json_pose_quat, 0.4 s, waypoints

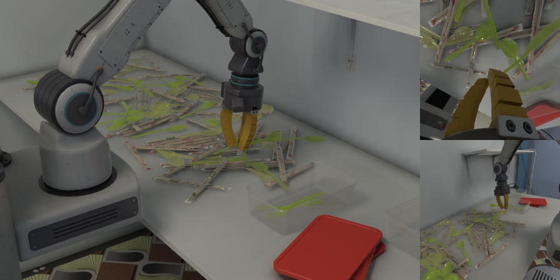R 457 10 87, -13 0 -99, 87 -49 -11, 6. Camera -391 -1172 768, 50 76 -41, 83 -56 -3
{"arm": {"position": [0.457, 0.010, 0.087], "rotation": [0.030, -0.861, -0.505, 0.055], "gripper": 0.006}}

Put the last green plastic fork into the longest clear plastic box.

{"arm": {"position": [0.438, -0.154, 0.079], "rotation": [0.028, -0.832, -0.554, 0.020], "gripper": 0.005}}
